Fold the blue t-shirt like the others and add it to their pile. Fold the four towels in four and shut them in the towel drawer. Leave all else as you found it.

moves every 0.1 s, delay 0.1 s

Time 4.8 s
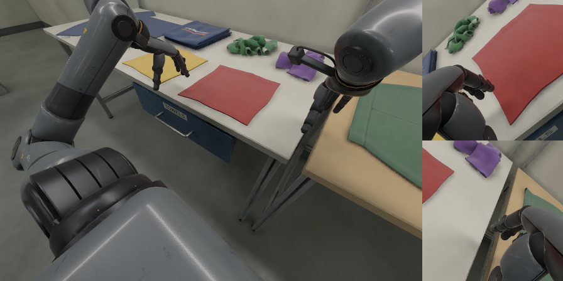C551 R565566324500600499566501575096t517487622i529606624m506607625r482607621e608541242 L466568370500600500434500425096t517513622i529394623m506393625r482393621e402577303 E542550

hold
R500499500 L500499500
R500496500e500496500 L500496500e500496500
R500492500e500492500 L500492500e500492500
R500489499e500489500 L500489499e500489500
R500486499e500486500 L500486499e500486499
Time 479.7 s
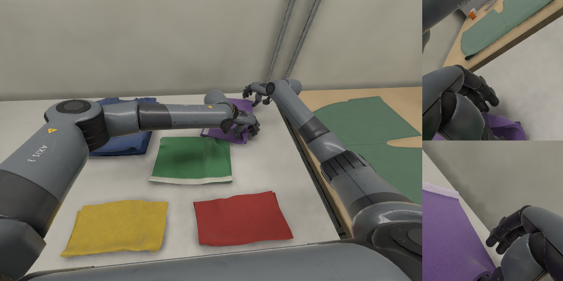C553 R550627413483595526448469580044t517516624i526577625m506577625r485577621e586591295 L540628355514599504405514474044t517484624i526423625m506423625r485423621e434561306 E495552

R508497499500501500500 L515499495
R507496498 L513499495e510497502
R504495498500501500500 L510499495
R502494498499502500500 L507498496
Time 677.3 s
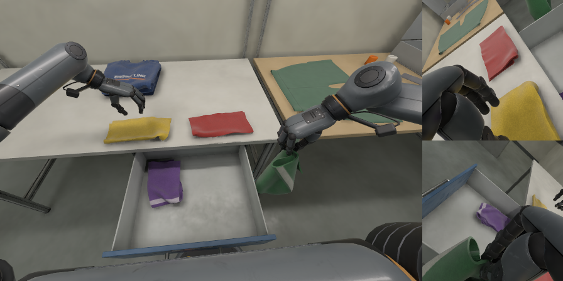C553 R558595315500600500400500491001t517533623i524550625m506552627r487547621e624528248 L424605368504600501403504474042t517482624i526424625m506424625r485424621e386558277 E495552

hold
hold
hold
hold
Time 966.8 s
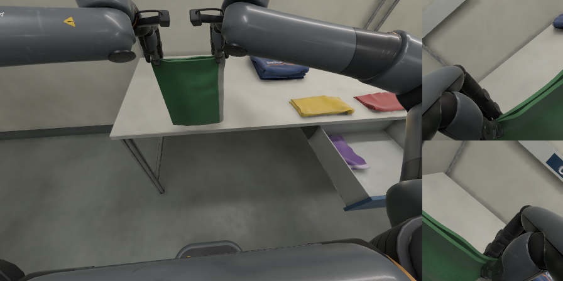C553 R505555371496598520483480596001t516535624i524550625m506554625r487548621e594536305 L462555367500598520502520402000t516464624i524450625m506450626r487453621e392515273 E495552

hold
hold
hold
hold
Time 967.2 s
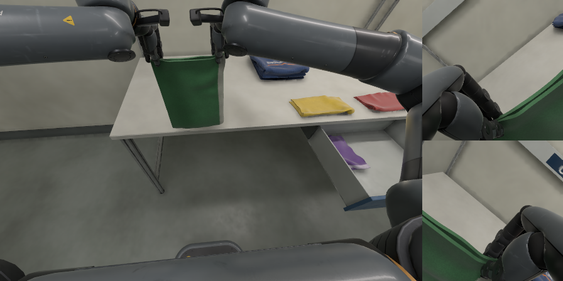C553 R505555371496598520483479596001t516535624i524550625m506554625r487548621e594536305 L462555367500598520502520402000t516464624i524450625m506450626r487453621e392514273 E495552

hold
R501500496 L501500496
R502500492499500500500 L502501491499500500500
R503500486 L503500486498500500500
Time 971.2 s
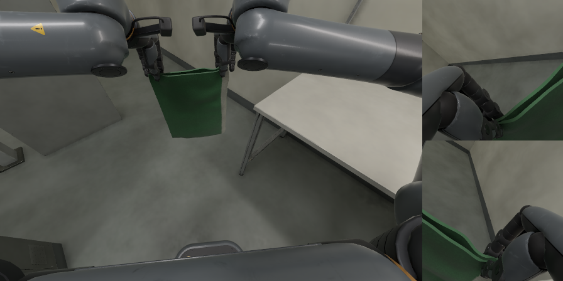C553 R508556354497599514484486598000t517535624i524550625m506554625r487548621e597533302 L465556350500599514503514401000t515464624i524450625m506450626r487452621e387514262 E495552

B488499577
B489499574
B489499571
L501500500 B489499567
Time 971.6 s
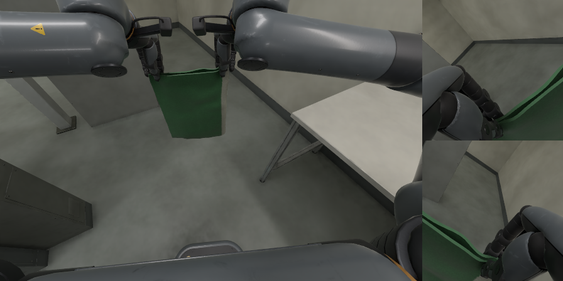C553 R508556354497599514484486598000t517535624i524550625m506554625r487548621e598534302 L465556350500599514503514401000t514464624i524450625m506450626r487453621e388514263 E495552

B490499563
B491499557
R501500500 L501500500 B492499552
B493499547
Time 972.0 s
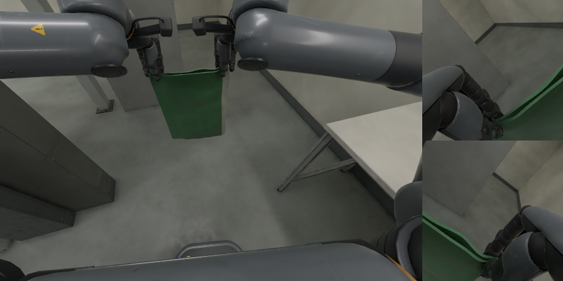C553 R508556354497599514484485598000t517536624i524550625m506554625r487548621e598534301 L465556350500599514503514401000t514464624i524450625m506450626r487453621e388514264 E495552

B494499541
R501500500 L501500500 B494499535
B495499528
L501499500 B497499521
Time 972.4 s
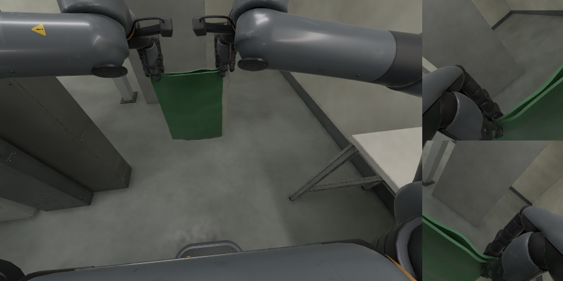C553 R508556354497599514484486598000t517536624i524550625m506554625r487548621e599534300 L465556350500599514503514401000t514464624i524450625m506450626r487453621e388514266 E495552

B498499515
R502500501 L502500501 B499499509
B499499503
B496499500
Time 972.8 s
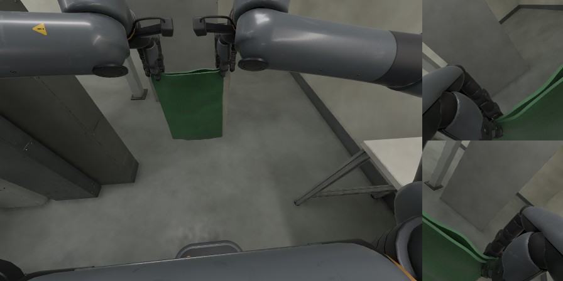C553 R508556354497599514484485598000t517536624i524550625m506554625r487548621e600534299 L466556350500599514503514401000t514464624i524450625m506450626r487453621e389514267 E495552

B491499500
B486499499
B481499497
B476500496
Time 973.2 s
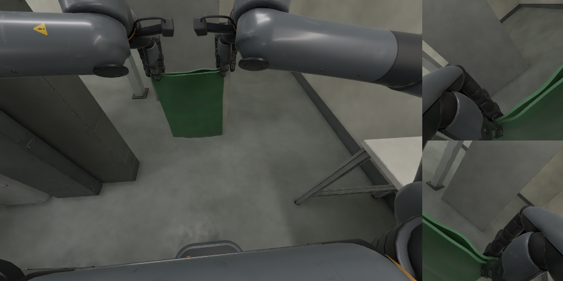C553 R508556354497599514484486598000t517536624i524550625m506554625r487548621e600533298 L466556350500599514503514401000t514464624i524450625m506450626r487452621e389513266 E495552

B470500495
B465500495
B461500495
B457500494
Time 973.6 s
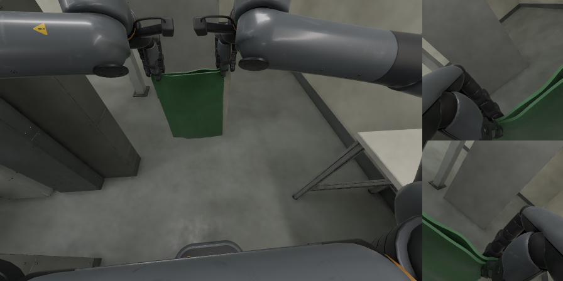C553 R508556354497599514484486598000t517536624i524550625m506554625r487548621e600533296 L466556350500599514503514401000t514464624i524450625m506450626r487452621e389513264 E495552

B452500494
B448501495
B445501495
B442501496
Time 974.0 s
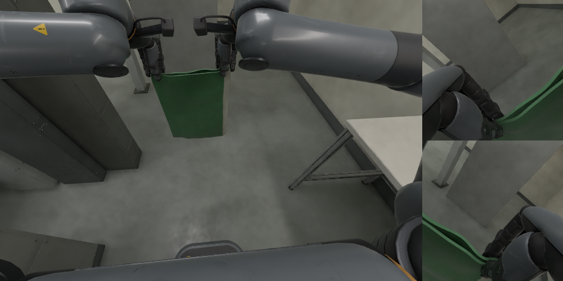C553 R508556354497599514484486598000t517536624i524550625m506554625r487548621e601533296 L466556350500599514503514401000t514464624i524450625m506450626r487453621e389513264 E495552

B438501497
B436501498
B433501498
B431501499
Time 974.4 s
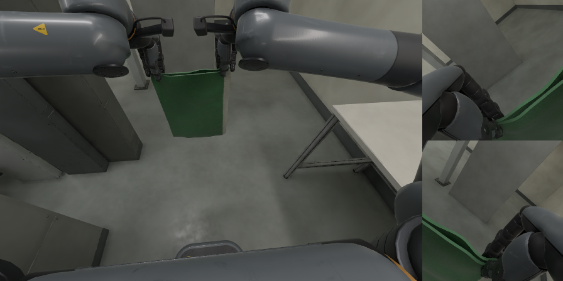C553 R508556354497599514484486598000t517536624i524550625m506554625r487548621e601534295 L466556350500599514503514401000t514464624i524450625m506450626r487453621e389513263 E495552

B430501499
B428501500
B426501500
B427500501
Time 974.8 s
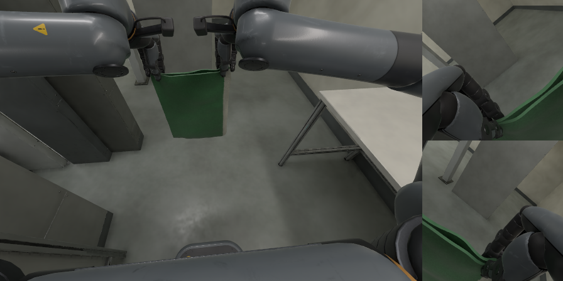C553 R508556354497599514484486598000t517536624i524550625m506554625r487548621e601534295 L466556350500599514503514401000t514464624i524450625m506450626r487452621e389513263 E495552

B427500501
B426500500
B427500499
B428500499
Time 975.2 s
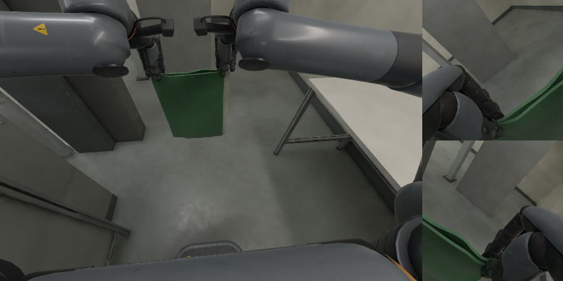C553 R508556354497599514484485598000t517536624i524550625m506554625r487548621e601534295 L466556350500599514503514401000t514464624i524450625m506450626r487453621e389513263 E495552

B429500499
B430500499
R500500500 B433500499
B435500499
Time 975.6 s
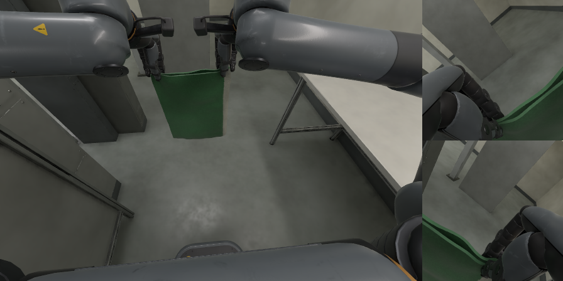C553 R508556354497599514484485598000t517536624i524550625m506554625r487548621e600534296 L466556350500599514503514401000t514464624i524450625m506450626r487453621e389513264 E495552

B438500499
B440500500
B444500500
B448500500
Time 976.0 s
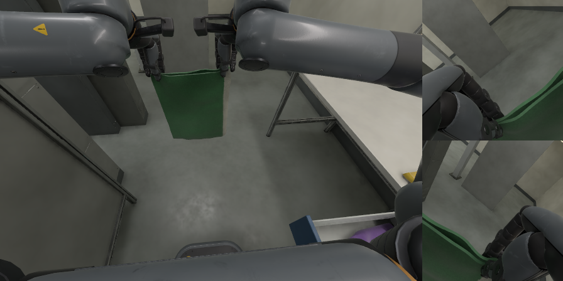C553 R508556354496599514484485598000t517536624i524550625m506554625r487548621e600534297 L466556350500599514503514401000t514464624i524450625m506450626r487453621e389514264 E495552

B452500499
B456500499
B460500499
B465500499
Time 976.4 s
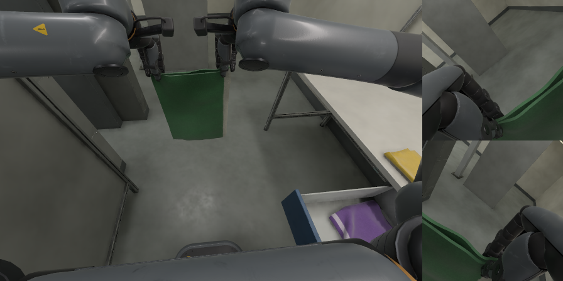C553 R508556354497599514484485598000t517536624i524550625m506554625r487548621e600534297 L466556350500599514503514401000t514464624i524450625m506450626r487453621e389514265 E495552

B470500500
B475500500
B479500500
B484500500
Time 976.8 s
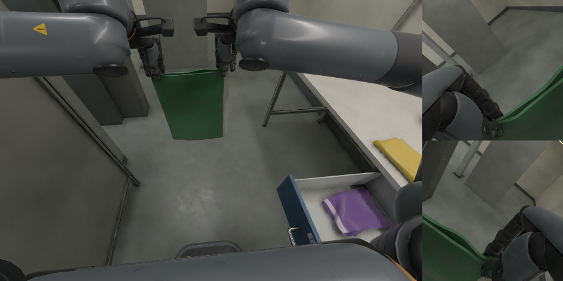C553 R508556354497599514484485598000t517536624i524550625m506554625r487548621e600534299 L466556350500599514503514401000t514464624i524450625m506450626r487453621e389514267 E495552

B490500500
B496500500
B499500498
B500500493
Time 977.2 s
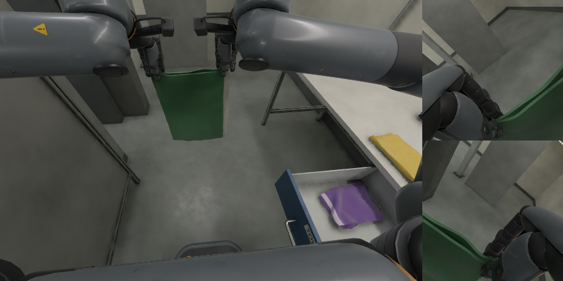C553 R508556354496599514484485598000t517536624i524550625m506554625r487548621e600534300 L466556350500599514503514401000t514464624i524450625m506450626r487453621e389514268 E495552

B501500486
B501500478
R502499499 B501500471
L502500500 B501500465
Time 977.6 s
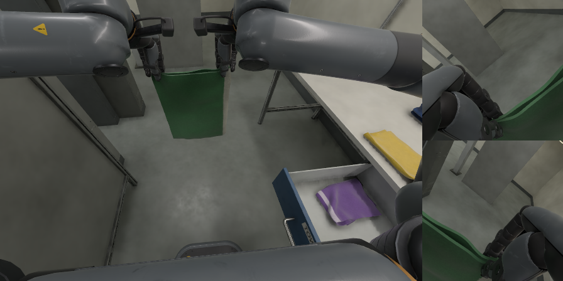C553 R508556354497599514484486598000t517536624i524550625m506554625r487548621e601534298 L466556350500599514503514401000t514464624i524450625m506450626r487453621e390513269 E495552

Le502496499 B501500459
B501500454
B502500449
L501499500 B502500443
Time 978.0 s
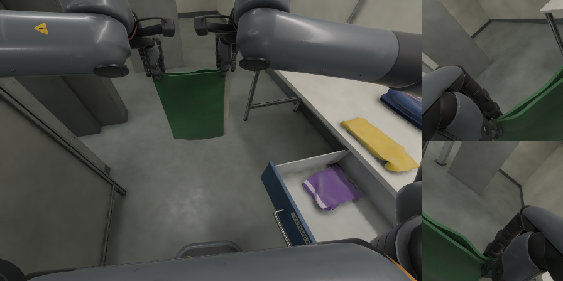C553 R509556354497599514484486598000t516536624i524550625m506554625r487548621e602533297 L466556350500599514503514401000t514464623i524450625m506450626r487453621e391512269 E495552

R501500500 B502500438
B502500433
B502500430
B502500426
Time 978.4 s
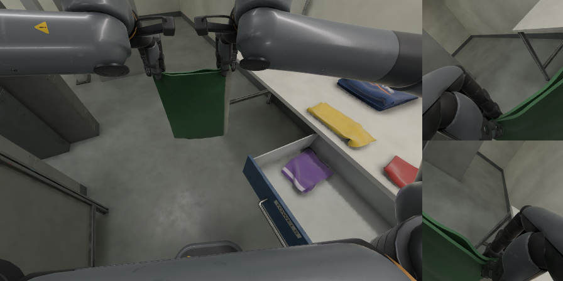C553 R509556354497599514484486598000t516536624i524550625m506554626r487548621e603533296 L466556350500599514503514401000t514464623i524450625m506450626r487453621e391512270 E495552

R501500499 B503500423
B503500419
L501500500500501500500 B503500417
R501499500 B503500416
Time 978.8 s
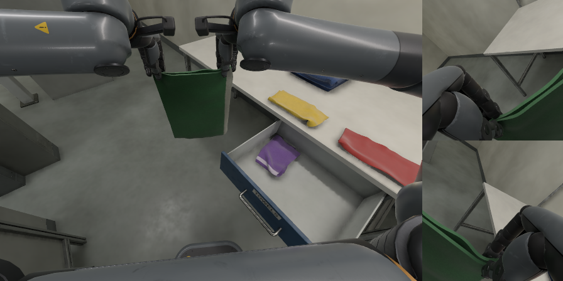C553 R509556354496599514484486598000t515536624i524550625m506554626r487548621e603534296 L466556350500599514503514401000t514464623i524450625m506450626r487453621e391512271 E495552

B502500416
B502500416
B503500415
B503500415
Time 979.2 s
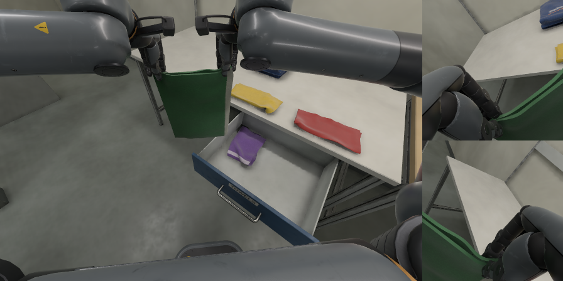C553 R509556354496599514484486598000t515536623i524550625m506555626r487548621e603534296 L466556350500599514502514401000t514463623i524450625m506450626r487453621e391512271 E495552

B503500416
B503500419
B502500421
B502500425
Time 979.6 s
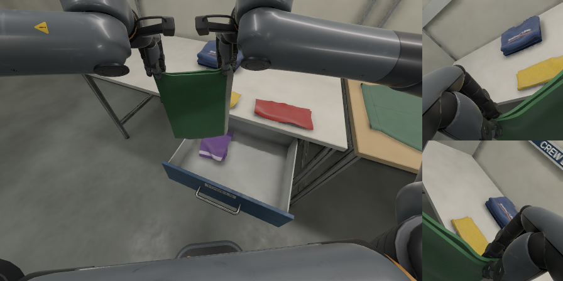C553 R509556354496599514484486598000t514536623i524550625m506555626r487548621e603533296 L466556350500599514502514401000t514463623i524450625m506450626r487452621e391512270 E495552

Rt509542477 B502500429
B503500432
B502500436
Lt509459477 B502500440
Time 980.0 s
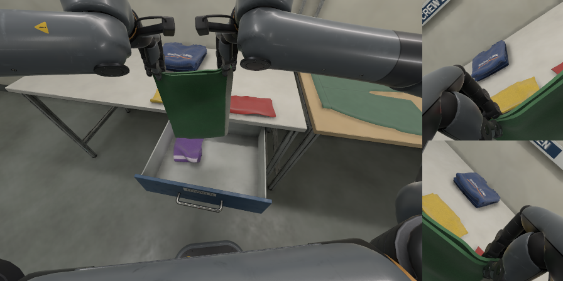C553 R509556354496599514484485598000t514536623i524550625m506555626r487548621e603534296 L466556350500599514502514401000t514463623i524450625m506450626r487452621e391512270 E495552

B502500446
L499499499 B502500452
R499500500 B501500458
R498500500 B501500464
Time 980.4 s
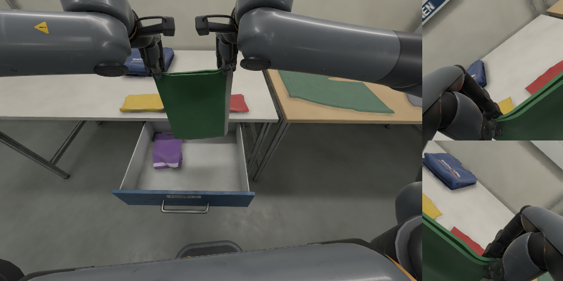C553 R509556354496599514484485598000t513536623i524549625m506555626r487548621e602534297 L466556350500599514502514401000t514463623i524450625m506450626r487452621e390512269 E495552

L499500499 B501500470
B501500476
L499500499 B501500483
R499500499 L498499499500499500500 B501500490
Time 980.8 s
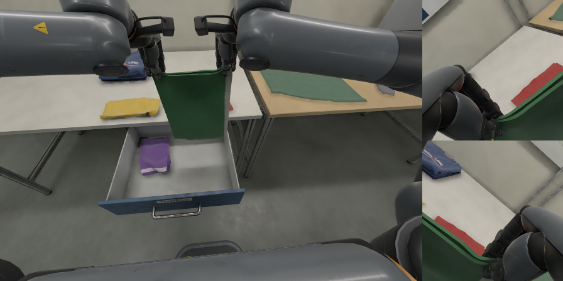C553 R508556354496599514484485598000t513536623i524549625m506555626r487548621e601534299 L466556350500599514502514401000t514463623i524450625m506450626r487453621e389512267 E495552

hold
L499500500
hold
hold
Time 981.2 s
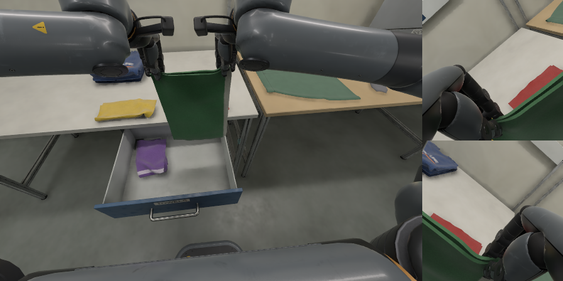C553 R508556354496599514484485598000t513536623i524549625m506555626r487548621e600534299 L466556350500599514503514401000t514463623i524450625m506450626r487453621e389512267 E495552

hold
hold
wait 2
R498503498 L498503497
R496507495 L496507494
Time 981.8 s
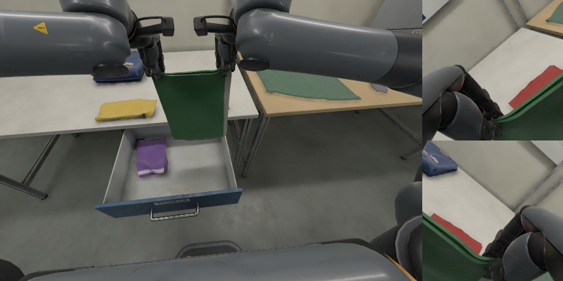C553 R508556354496599514484485598000t513536623i524549625m506555626r487548621e600534299 L466556350500599514503514401000t514463623i524450625m506450626r487452621e389513267 E495552

R493511493500499500500 L493511491500499500500
R491514491500498500500 L492514489
R492518490 L493517489
R494520490499499499500 L494520489
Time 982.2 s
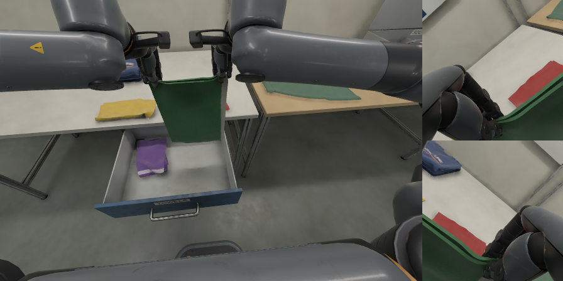C553 R505562351496599514482485597000t513536623i524549625m506555626r487548621e599536301 L463562346500599514504514401000t514463623i524450625m506450626r487452621e386515263 E495552

R496522491 L496521489500499500500
R498521492500499500500 L499521490
R500516494 L503518493500501501500e495522508
R501510496 L505513496500502501500e492539514
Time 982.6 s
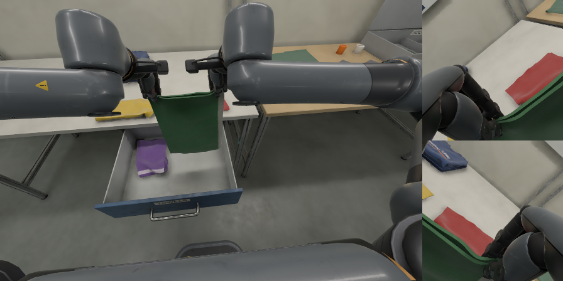C553 R504571347497599514481486597000t513536623i524549625m506555626r487548621e600540301 L462571342500599514505514401000t514463623i524450625m506450626r487453621e383521263 E495552

R500508497 L499509497e492549512
R499507497 L497507497e495549510
R499507497 L499508497e499546510
R499508497 L500508497e500545508
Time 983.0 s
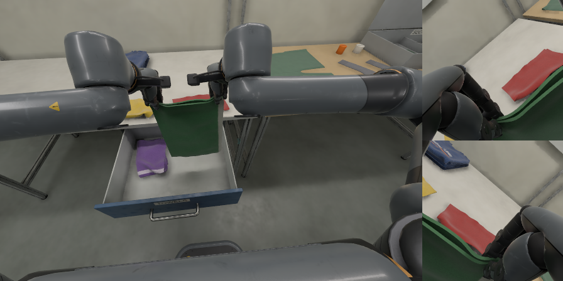C553 R504574345496599514481486597000t513536623i524549624m506555626r487548621e601542300 L462574340500599514504514401000t514463623i524450625m506450626r487453621e381542268 E495552

R500514495 L500514495500500501500e505559508
R500521494 L501522494e511574506
R500524495 L500526494e515568500
R500524496 L499526496e510546493
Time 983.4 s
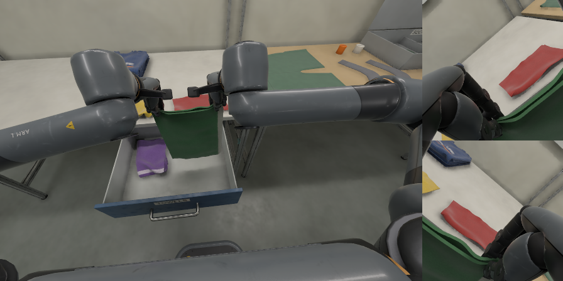C553 R504581344497599514481486597000t513536623i524549624m506555626r487548621e601545300 L461581338500599514505514401000t514463623i524450625m506450626r487453621e384569269 E495552

R500524497 L500525497e507530491
R500525499 L501525498e504520491
R500525501 L501525500
R500525502 L500526502
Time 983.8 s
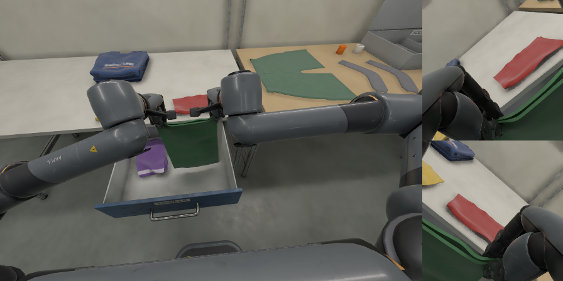C553 R503593343497599513481486597000t513536623i524549625m506555626r487548621e601551301 L461592337500599514505514401000t514463623i524450625m506450626r487453621e386579265 E495552

R500523503 L500523503
R500521503e499508500 L500521502
R500517502 L500516502
R500512502 L500513502
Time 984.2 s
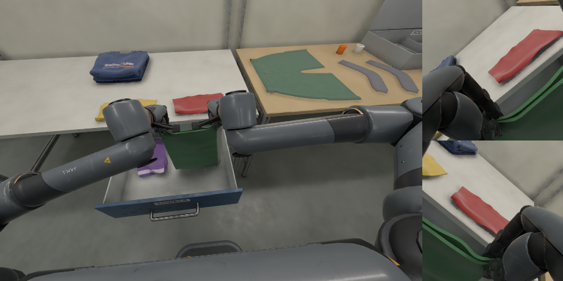C553 R503602344497599513481486597000t513536623i524549625m506555626r487548621e600555300 L461602338500599514505514401000t514463623i524450625m506450626r487453621e386582262 E495552

R500508503 L500509503
R500506504 L500506504
R499506505 L499505506
R499507507 L499507507
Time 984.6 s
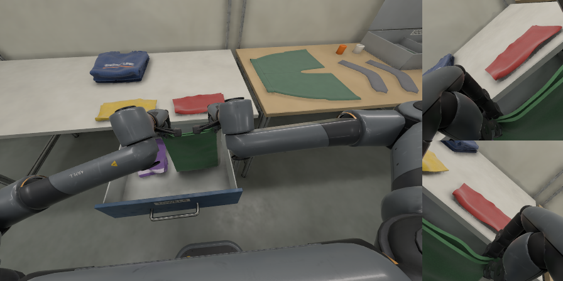C553 R503606345496599514481486597000t513536623i524549625m506555626r487548621e600557301 L461606340500599514505514401000t514463623i524450625m506450626r487453621e387583262 E495552

R499508510 L499508509
R499509511 L499509511
R498508512 L498508512
R498507513 L498507513
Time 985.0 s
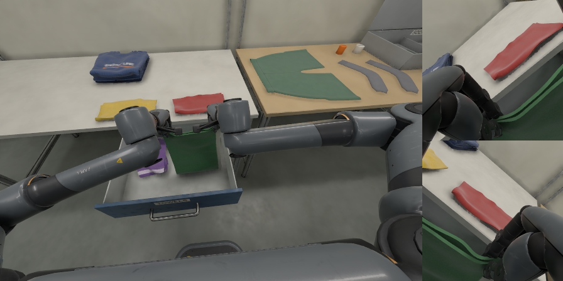C553 R503610350497599513481486597000t513536623i524549625m506555626r487548621e598559301 L461610345500599514505514401000t514463623i524450625m506450626r487453621e388584263 E495552

R499506513 L498506513
R499506513 L498506514
R498507514 L498507514
R498507514e495500504 L499507513
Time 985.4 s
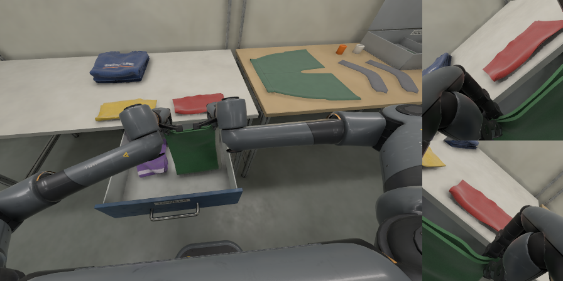C553 R502613356497599513481486597000t513536623i524549625m506555626r487548621e596561303 L460613351500599514505514401000t514463623i524450625m506450626r487453621e389585265 E495552

R499507513501500500500 L499507512501500500500e502499504
R499508512 L498508512
R499509511502500500500 L498509512502500500500
R499509511 L499509511502500500500
